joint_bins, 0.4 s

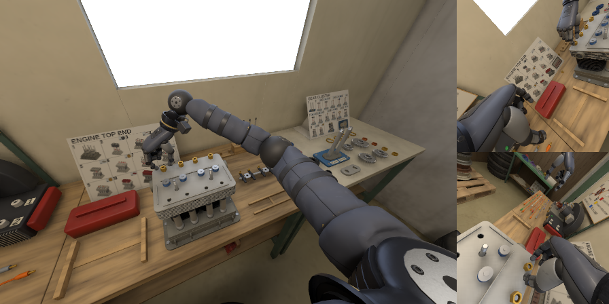R joints 79 15 -60 73 94 -83 -38, 565 25 261, 0 -1 -100, -4 100 -1, 16, tips 15 25 124, 15 69 125, 6 44 74, -10 40 66, -21 39 59. L joints 102 83 -75 110 98 -78 4, 470 372 350, -1 0 -100, -91 42 1, 43, tips 15 -7 125, 15 -87 126, 6 -43 74, -10 -40 66, -22 -39 60. Torso joints 679. Base. Head -23 39. Camera 129 -33 622, 72 -31 -63, -39 -92 0

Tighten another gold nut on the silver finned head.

126 127 127 127 128 129 125 42 128 128 128 128 128 128 128 128 128 128 128 128 128 128 128 128 128 128 128 128 128 128 113 128 128 128 128 128 128 128 128 128 128 128 128 128 128 128 128 128 128 128 128 128
